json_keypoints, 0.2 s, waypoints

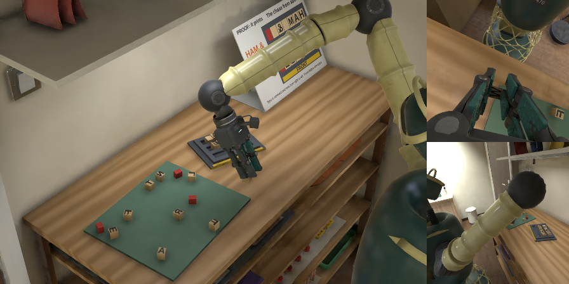R 554 -83 97, -49 1 -87, -2 100 2, 21. Base. Camera -11 1078 1150, 41 -69 -60, -86 -51 0
{"arm": {"points": [613.7, -83.6, 201.3, 554.6, -103.2, 96.7, 554.0, -62.3, 97.4]}, "base": [0.0, 0.0, 0.000]}

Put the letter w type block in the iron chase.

{"arm": {"points": [631.5, -131.4, 201.0, 581.8, -168.3, 96.9, 570.0, -137.4, 96.8]}, "base": [-0.1, 0.0, 0.000]}
